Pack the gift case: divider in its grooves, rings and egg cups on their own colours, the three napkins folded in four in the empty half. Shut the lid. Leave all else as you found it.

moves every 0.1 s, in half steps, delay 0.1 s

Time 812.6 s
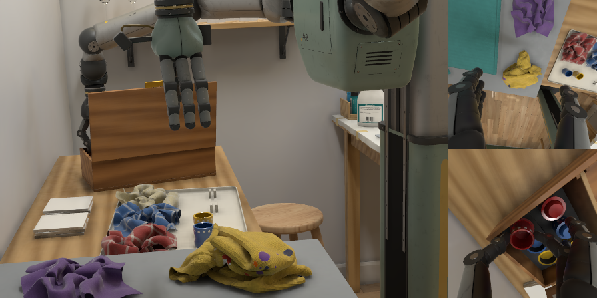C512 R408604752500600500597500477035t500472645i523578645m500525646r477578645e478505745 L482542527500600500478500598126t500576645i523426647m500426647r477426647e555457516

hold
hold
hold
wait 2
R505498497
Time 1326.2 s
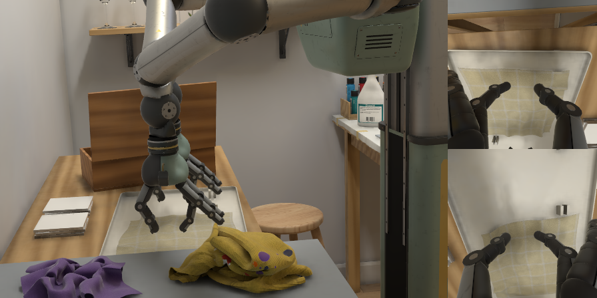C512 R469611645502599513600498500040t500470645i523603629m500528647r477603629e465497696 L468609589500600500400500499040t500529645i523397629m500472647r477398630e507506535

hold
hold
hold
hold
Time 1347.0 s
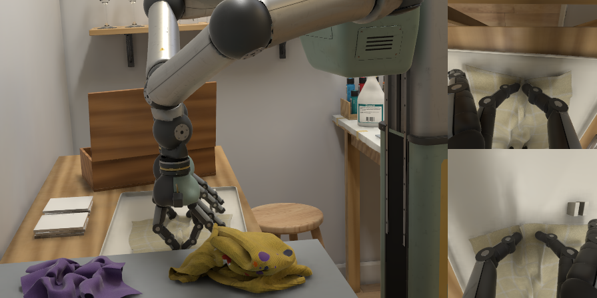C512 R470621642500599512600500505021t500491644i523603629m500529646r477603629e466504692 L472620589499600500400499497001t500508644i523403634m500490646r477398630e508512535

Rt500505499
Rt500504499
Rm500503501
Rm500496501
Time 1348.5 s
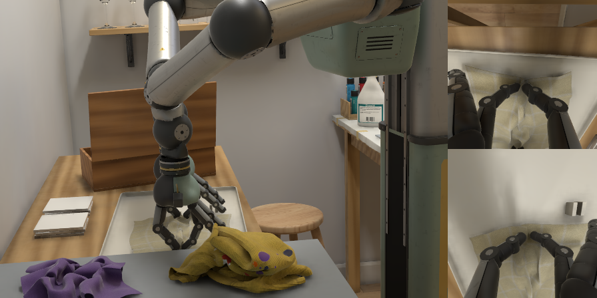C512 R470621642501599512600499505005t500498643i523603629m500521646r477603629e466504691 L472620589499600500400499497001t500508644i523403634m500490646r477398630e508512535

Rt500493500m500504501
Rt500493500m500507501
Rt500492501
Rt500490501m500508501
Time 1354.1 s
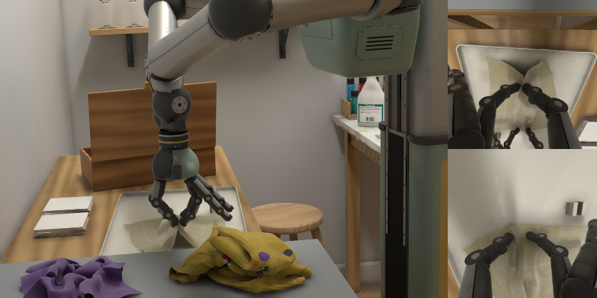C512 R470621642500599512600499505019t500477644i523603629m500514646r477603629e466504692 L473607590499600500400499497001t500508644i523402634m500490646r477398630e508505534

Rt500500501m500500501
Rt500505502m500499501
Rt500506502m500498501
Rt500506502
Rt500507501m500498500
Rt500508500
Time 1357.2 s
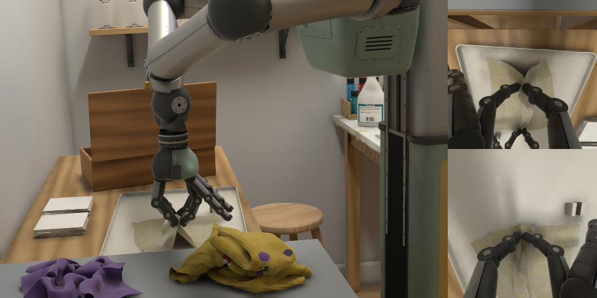C512 R470620642500599512600499505000t500490646i523603629m500506645r477603629e466503692 L472607590499600500400499497001t500508644i523402633m500490646r477398630e508505534

hold
Rt500504499
R503498501
hold
hold
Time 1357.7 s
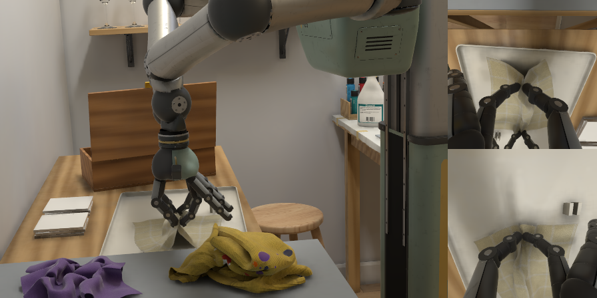C512 R470618642500599512600499505000t500491646i523603629m500507645r477603629e466502692 L472607590499600500400499497001t500508644i523402633m500490646r477398630e508505534

Rt500498498m500502501
R504498500t500494498m500506502
R506498499498500501500t500489498m500511502
R506498499t500488500m500512501
R504498500497500499500t500488500m500511500
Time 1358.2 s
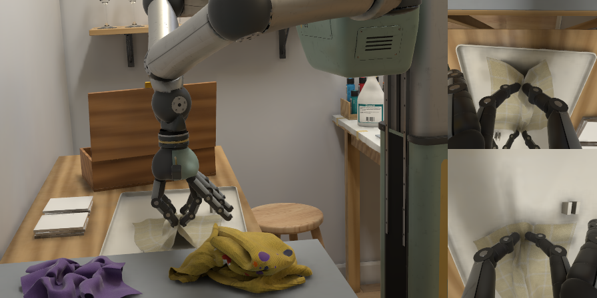C512 R471618642500599511600500505011t500485644i523603629m500514647r477603629e466502692 L472607590499600500400499497001t500508644i523402633m500490646r477398630e508505534

R504498500t500490500m500510499
R505498502t500493500
R507496501498500501500m500504500
hold
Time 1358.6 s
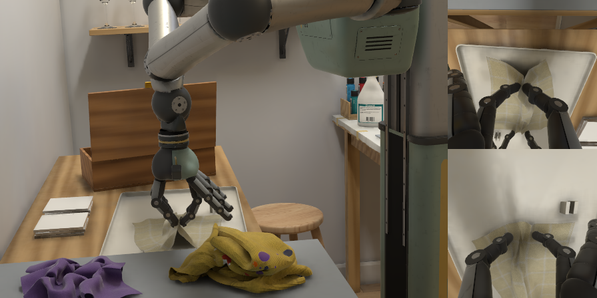C512 R471618642500599510600499505033t500474645i523603629m500525646r477603629e466502693 L472607590499600500400499497001t500508644i523401633m500490646r477398630e508505534

R504498500
R506498499497500499500
hold
R503502501
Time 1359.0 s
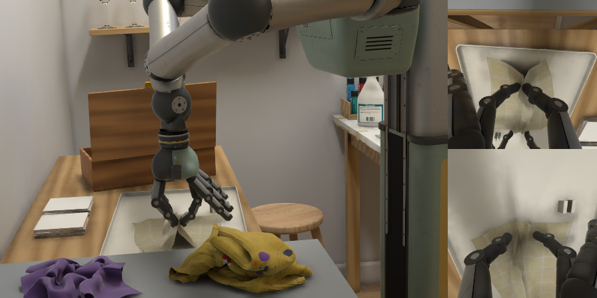C512 R472618642500600509600499505035t500473645i523603629m500526647r477603629e465502694 L472607590499600500400499497001t500508644i523401633m500490646r477398630e508505534

R503508501
R503512501
R503510501
R501508502
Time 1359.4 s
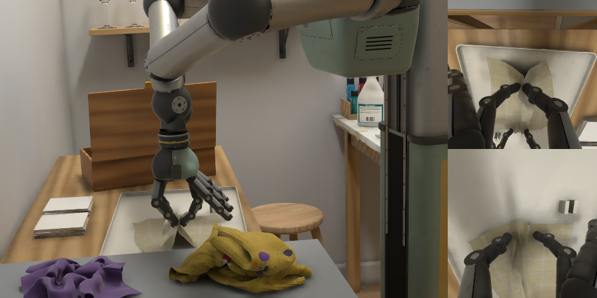C512 R472620642501600509600499505035t500473645i523603629m500526647r477603629e466503694 L472607590499600500400499497001t500508644i523401633m500490646r477398630e508505534

R501506502
R501504502
hold
hold
R503496501
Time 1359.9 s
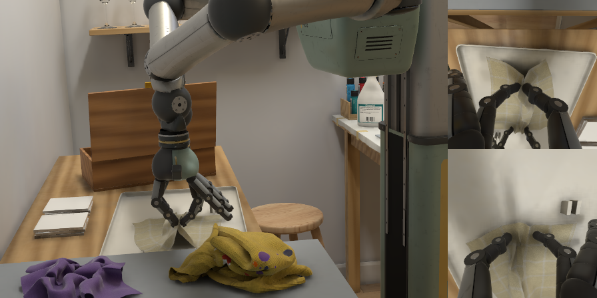C512 R472621642501600509600499505035t500473645i523603629m500526646r477603629e466504694 L472607590499600500400499497001t500508644i523401633m500490646r477398630e508505534

R500492500t500506499i500498502m500491498r500498502
R498490501t500512496i500495504m500482494r500495505
R496492500t500517495i500494505m500476491r500494505
R493496499t500500501i500501499m500502501r500502498
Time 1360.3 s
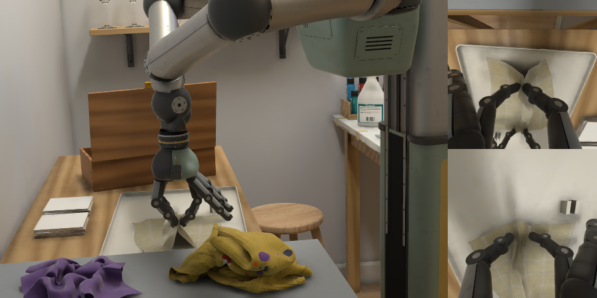C512 R472620642500600509600499505017t500480643i523600631m500514643r477600632e466503694 L472607590499600500400499497001t500508644i523401633m500490646r477398630e508505534

R493500499t500493503i500504497m500512505
R496506502
R501508502r500502498
R501508502
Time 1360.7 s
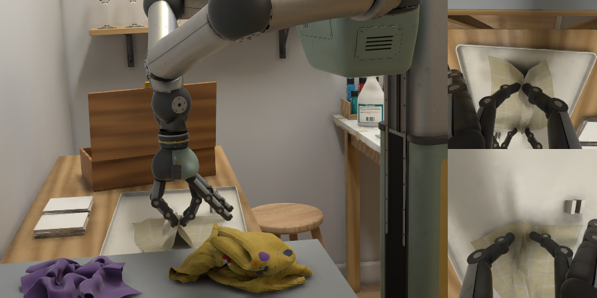C512 R470620642501600509600499505026t500477645i523603629m500521646r477602629e466504694 L472607590499600500400499497001t500508644i523401633m500490646r477398630e508505534

R503506501t500499500
R503506501m500501500
hold
Rt500498500m500502500
hold
Rt500499500m500496501
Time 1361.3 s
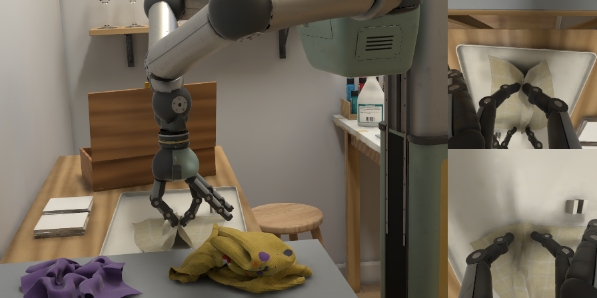C512 R470621642500600509600499505028t500477644i523603629m500522646r477603629e466504694 L472607590499600500400499497001t500508644i523401633m500490646r477398630e508505534

Rt500507501
hold
Rt500506501m500496501
Rm500495501
Rm500494500
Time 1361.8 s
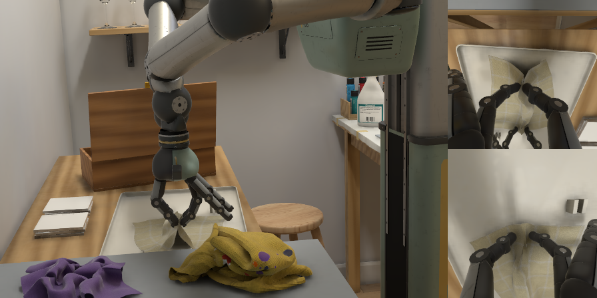C512 R470621641500600508600500505019t500481645i523603629m500518647r477603629e466504694 L472607590499600500400499497001t500508644i523401633m500490646r477398630e508505534

Rm500493499
Rm500493498
Rm500493498
Rm500494498
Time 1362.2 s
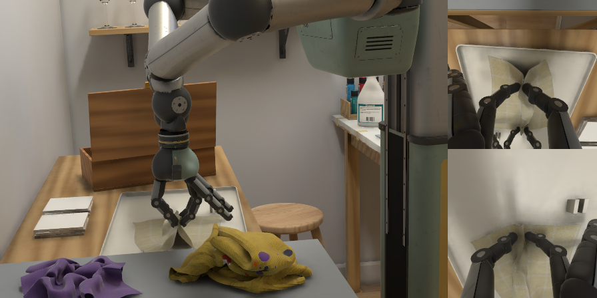C512 R470621641500600508600500505010t500483645i523603629m500511646r477603629e466504694 L472607590499600500400499497001t500508644i523401633m500490646r477398630e508505534

hold
hold
hold
Rt500508500m500497499
Rt500509499
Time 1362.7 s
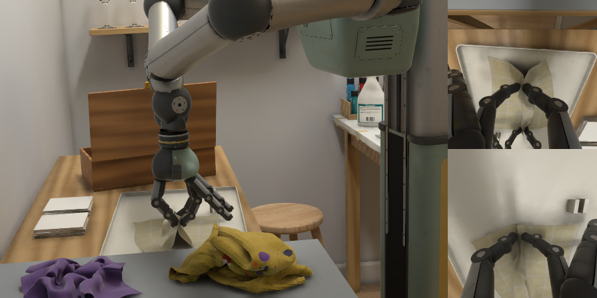C512 R470621641500600508600500505004t500483645i523603629m500505644r477603629e466504694 L472607590499600500400499497001t500508644i523401633m500490646r477398630e508505534

hold
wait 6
R505504504
R505500504
R504496503t500505499
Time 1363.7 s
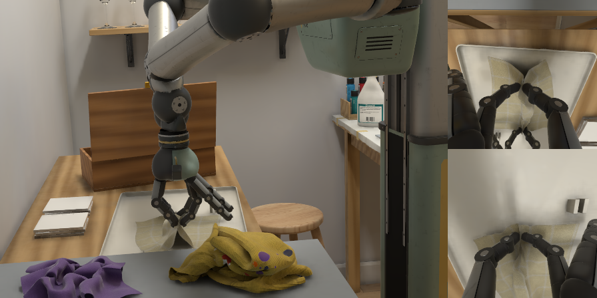C512 R470621641500600508600500505000t500488645i523603629m500506644r477603629e466504694 L472607590499600500400499497001t500508644i523401633m500490646r477398630e508505534

R504492503t500506499
R503486501
R503482501e499486498
R501480502e499482498
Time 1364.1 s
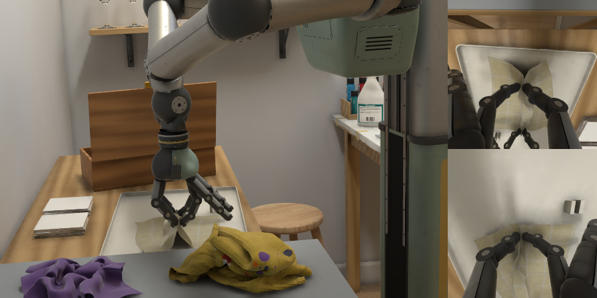C512 R471619642500600509600499505000t500489646i523603629m500506645r477603629e466503694 L472607590499600500400499497001t500508644i523401633m500490646r477398630e508505534

R501478502
R501478502
R503482501
R502488499
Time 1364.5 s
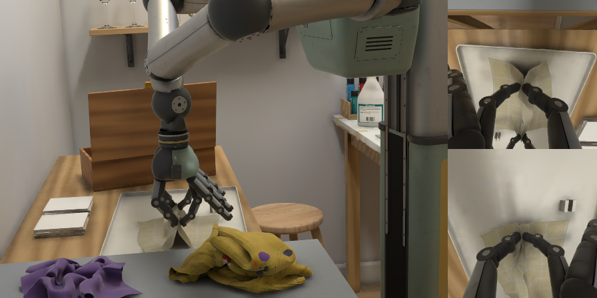C512 R471615642500600509600499505000t500489646i523603629m500507645r477603629e465500695 L472607590499600500400499497001t500508644i523401633m500490646r477398630e508505534

hold
R501498502
hold
hold
hold
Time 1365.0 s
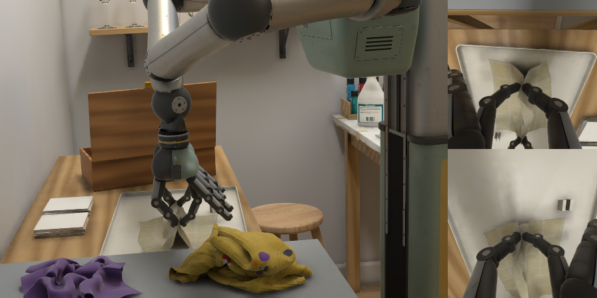C512 R470614642500600509600499505000t500489646i523603629m500507645r477603629e465499695 L472607590499600500400499497001t500508644i523401633m500490646r477398630e508505534

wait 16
R505486502497500499500 L503494501
R509474504493500499500 L504488498
R511470503491500500500 L505484497500498500500
R512468505491500500500 L505484497501498497500
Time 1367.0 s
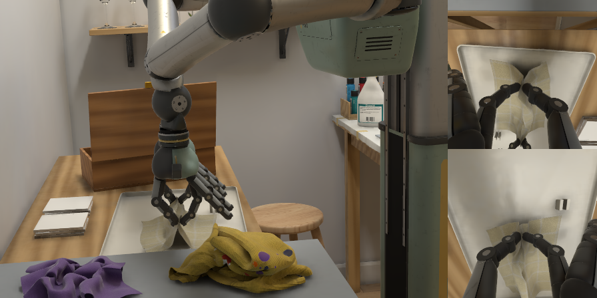C512 R471611642501600506600499505000t500489646i523603629m500507645r477603629e465497698 L473606590499600500400499497001t500508644i523401633m500490646r477398630e508504533

R517468502 L510482497
R522468502496500497500 L515480499500500496500
R531470504495500496500 L527478499499498494500e498470501
R539468504496500493500 L538474500501498493500
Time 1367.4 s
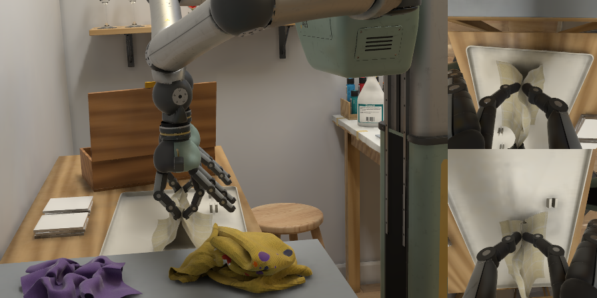C512 R474605642501600502600499505000t500489646i523603629m500507645r477603629e465494703 L475602589501600500400501496001t500508644i523401633m500490646r477398630e509502532

R548468504499500489500 L547468502500500491500e503462494
R552468504501500488500 L552468504501500488500e502456499
R554466503501500488500 L552468504501500488500e504462498
R556466504501500488500 L554466503501500488500e505458497
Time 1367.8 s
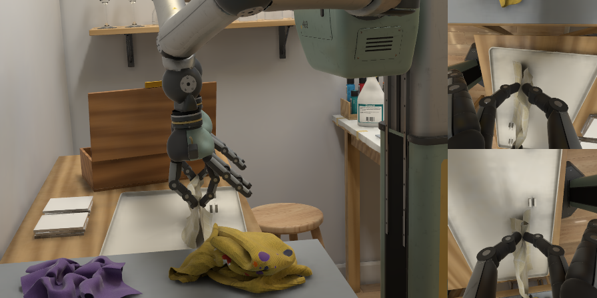C512 R484598643508600500600492505000t500489646i523603629m500507645r477603629e466491706 L484596589507600500400507495001t500508644i523401633m500490646r477398630e510494531

R556468502502500490500 L556466502501500488500e506458499
R556468504501500488500 L556466504501500488500e509470495
R556468502501500488500 L556468504501500488500e510482493
R552470504501500488500 L551468502501500488500
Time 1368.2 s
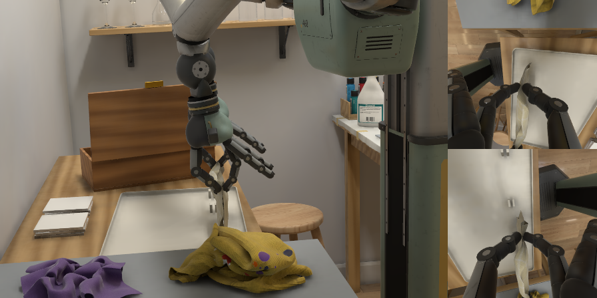C512 R496591643516599501599484505000t500489646i523603629m500507645r477603629e466488707 L496589590515599501401515495001t500508644i523401633m500490646r477398630e512486530

R533482503 L532480501
hold
R503498501 L501500502499500498500
hold
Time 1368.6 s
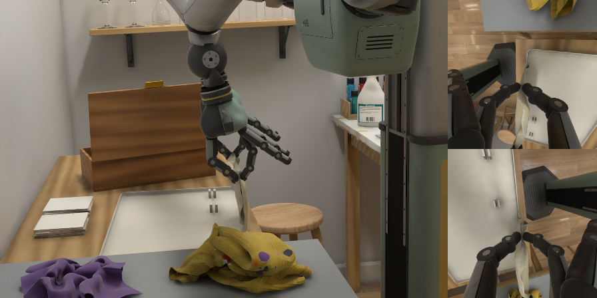C512 R503587644521598501598479505000t500489646i523603629m500507645r477603629e466487707 L503585590520598501402520495001t500508644i523401633m500490646r477398630e514483528

hold
hold
hold
L503498501
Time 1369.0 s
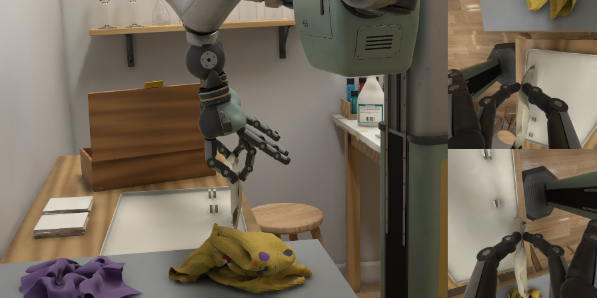C512 R503587644521598501598479505000t500489646i523603629m500507645r477603629e466487707 L503585590521598501402521495001t500508644i523401633m500490646r477398630e513483529

hold
hold
hold
hold
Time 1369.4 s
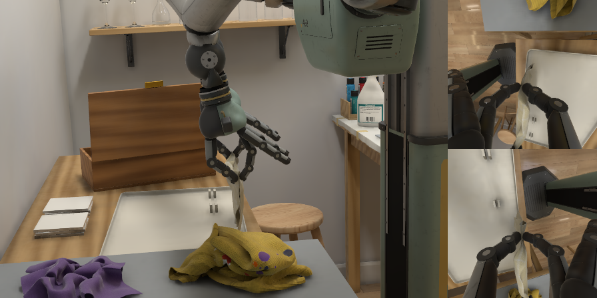C512 R503587644521598501598479505000t500489646i523603629m500507645r477603629e466487707 L503585590521598501402521495001t500508644i523401633m500490646r477398630e513483529

hold
hold
hold
hold
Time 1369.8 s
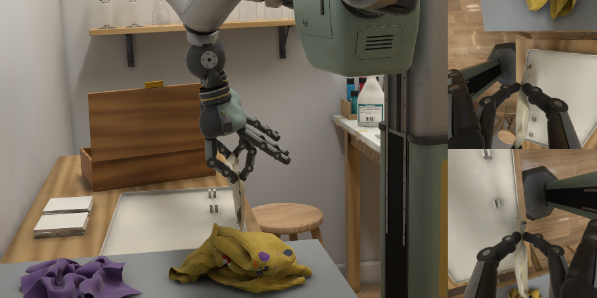C512 R503587644521598501598479505000t500489646i523603629m500507645r477603629e466487707 L503585590521598501402521495001t500508644i523401633m500490646r477398630e513483529

hold
hold
hold
hold
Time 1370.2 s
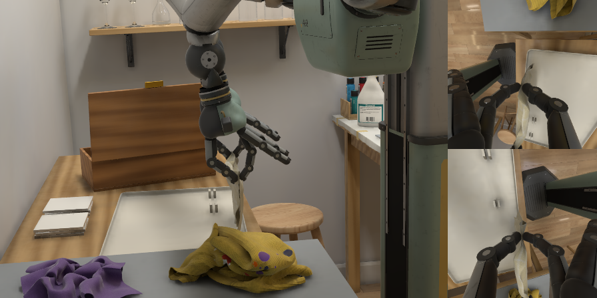C512 R503587644521598501598479505000t500489646i523603629m500507645r477603629e466487707 L503585590521598501402521495001t500508644i523401633m500490646r477398630e513483529

hold
hold
hold
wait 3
R504500500 L505498502
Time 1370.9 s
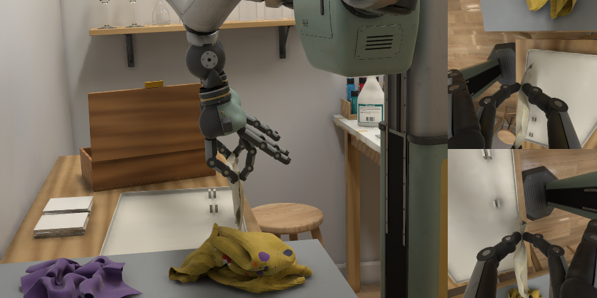C512 R503587644521598501598479505000t500490646i523603629m500507645r477603629e466487707 L503585590521598501402521495001t500508644i523401633m500490646r477398630e513483529

R518502499501500493500 L519500501501500493500
R534504500500500484500 L534504500501500486500
R541504501499500482500 L542506498501500481500
R543504500501500481500 L545504499501500481500
